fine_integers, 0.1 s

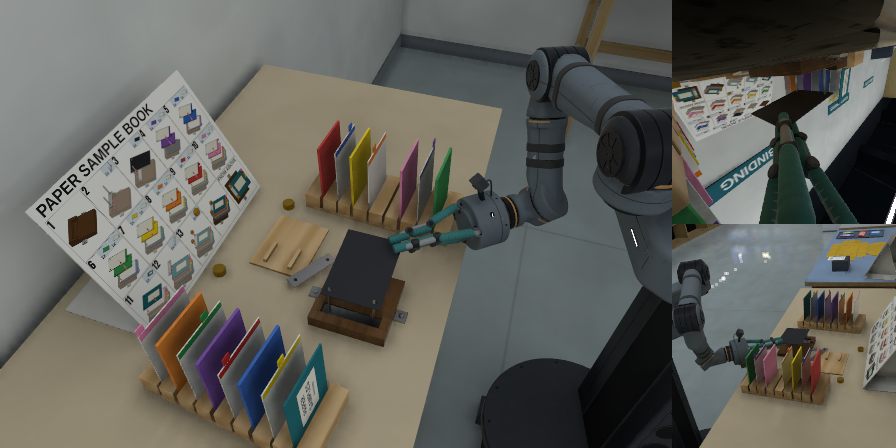R 496 29 88, 90 43 -6, -39 73 -56, 7. Base. Camera 514 709 832, 9 -69 -72, -99 -13 0
49641,2854,8826,-8087,14175,-1094,682,0,0,0

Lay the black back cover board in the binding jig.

49751,2878,8541,-8194,14162,-1188,3,-5,1,0
